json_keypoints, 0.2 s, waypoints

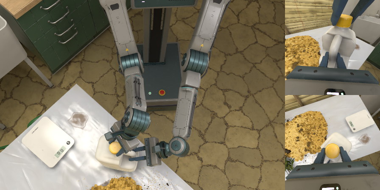R 721 -229 267, 25 -44 -86, -87 -50 0, 46. L 739 -171 172, 4 -91 -41, -100 -5 0, 24. Camera 910 -131 1267, -37 2 -93, 5 100 0
{"right": {"points": [690.7, -176.8, 370.2, 749.4, -212.8, 266.5, 692.2, -245.9, 266.7]}, "left": {"points": [734.2, -61.4, 221.5, 717.2, -171.7, 172.1, 761.2, -169.7, 172.1]}}

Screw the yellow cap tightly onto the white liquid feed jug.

{"right": {"points": [691.1, -175.3, 367.7, 745.5, -213.7, 264.0, 696.7, -241.9, 264.1]}, "left": {"points": [734.7, -62.1, 222.8, 729.7, -171.3, 172.2, 749.7, -170.3, 172.2]}}
